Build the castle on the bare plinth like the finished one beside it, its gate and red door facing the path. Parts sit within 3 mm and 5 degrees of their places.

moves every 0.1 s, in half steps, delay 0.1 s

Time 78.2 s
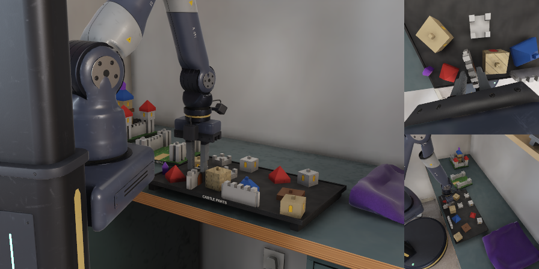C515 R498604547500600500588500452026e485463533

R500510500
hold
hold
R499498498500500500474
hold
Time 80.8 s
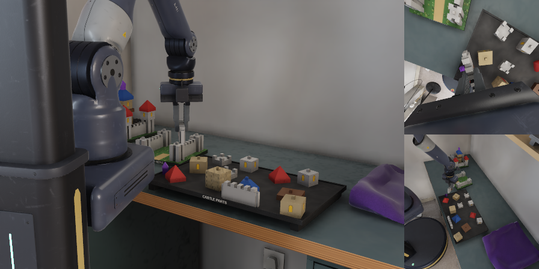C515 R487584575499600502599500513013e466454532

R475492556503462501500
R475492556503464501500
R475492556503464501500
R477492555503464501500
R477492555501462502500
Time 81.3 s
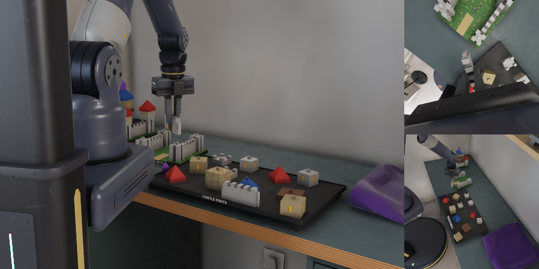C515 R480582590498600503588500547013e463457538

R477492555500462500500
R475494556502462499500
R475498556503464501500
R476504553501464502500
R478516552501464502500
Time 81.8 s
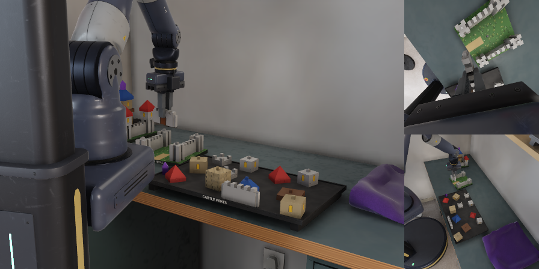C515 R473581606497600503567500574013e460461546

R479528546501468502500
R485534535501476502500
R490534521503486501500
R497534509502494499500
R498532504500496500500
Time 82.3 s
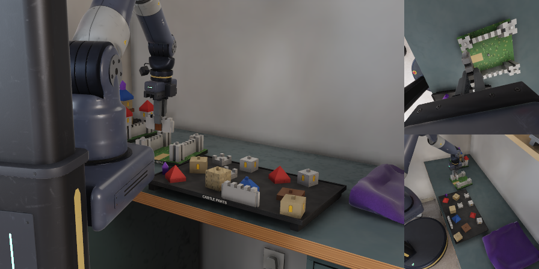C515 R469590615495600502549500587013e459470555

R500518500
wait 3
R499498498
hold
hold
R499498496
hold
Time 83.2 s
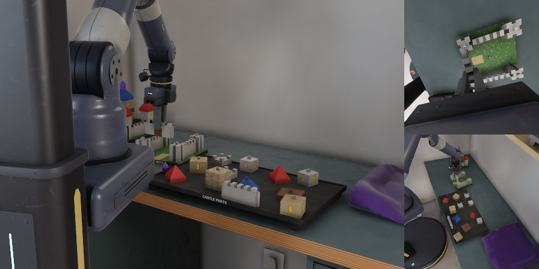C515 R469593616495600502548501588013e459473558

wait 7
R502498499
hold
hold
hold
hold
hold
hold
R501512497
R501524497
R502524499
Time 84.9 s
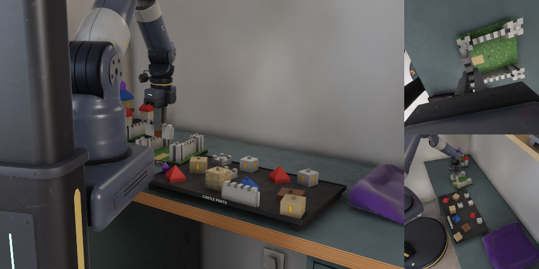C515 R469595615495600502548501588013e459473558

R502514499
hold
R502500496
R501504497499500496500
R500512500498500494500
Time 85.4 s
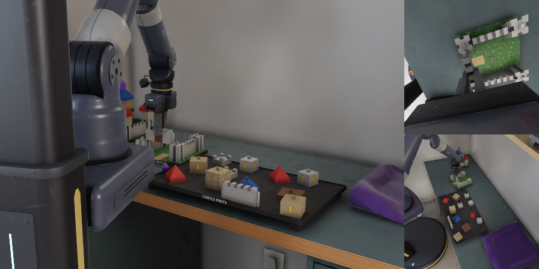C515 R469598615495600502548501588013e460475560

R498530501497500495500
R499546498497500495500
R501546497
R501536497
R502524499
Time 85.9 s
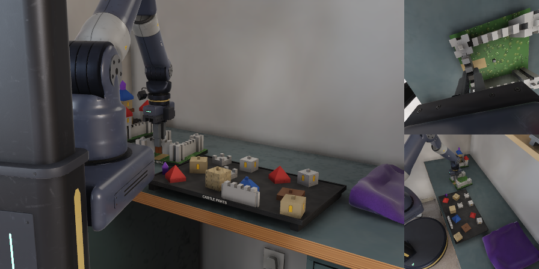C515 R469608615500600499547501588013e459481564

R500512500
R501504497
hold
hold
hold
R501500497500500500510
